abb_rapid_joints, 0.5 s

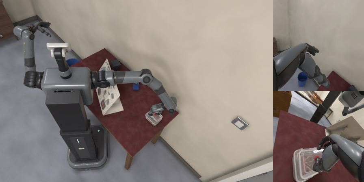R joints 5 101 -119 66 18 81 -20, -8 -631 90, 1 8 -100, 7 99 8, 16, tips 17 22 107, 26 65 109, 6 44 75, -13 40 66. L joints 31 26 13 128 51 -91 57, 572 200 507, 25 -75 -62, -97 -19 -16, 96, tips 17 13 122, 29 -106 123, 6 -107 125, -18 -107 121. Torso joints 748. Base. Camera -715 -270 1476, 56 -14 -81, -10 -99 10
T_ROB_R: MoveAbsJ [5.2,101.4,-119.3,65.6,17.9,81.2,-19.8], vmax, fine, tool0;
T_ROB_R: g_MoveTo 15.6;
T_ROB_R: Set_thumb [17.2,22.5,106.7];
T_ROB_R: Set_index [25.6,65.3,109.3];
T_ROB_R: Set_middle [5.6,43.8,75.4];
T_ROB_R: Set_ring [-13.1,39.9,66.2];
T_ROB_L: MoveAbsJ [30.8,26.4,13.3,128.2,51.0,-90.6,57.0], vmax, fine, tool0;
T_ROB_L: g_MoveTo 96.0;
T_ROB_L: Set_thumb [16.8,12.6,122.0];
T_ROB_L: Set_index [29.1,-106.0,123.5];
T_ROB_L: Set_middle [5.6,-106.9,124.6];
T_ROB_L: Set_ring [-18.0,-107.0,121.0];
Set_torso [748.2];
Set_base [0.0,0.0,0.0];

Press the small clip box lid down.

T_ROB_R: MoveAbsJ [5.0,100.7,-119.4,65.0,18.2,81.6,-19.8], vmax, fine, tool0;
T_ROB_R: g_MoveTo 10.6;
T_ROB_R: Set_thumb [17.4,28.0,106.1];
T_ROB_R: Set_index [25.8,65.4,109.3];
T_ROB_R: Set_middle [5.6,44.5,74.9];
T_ROB_R: Set_ring [-13.1,39.9,66.1];
T_ROB_L: Set_index [29.1,-105.9,123.5];
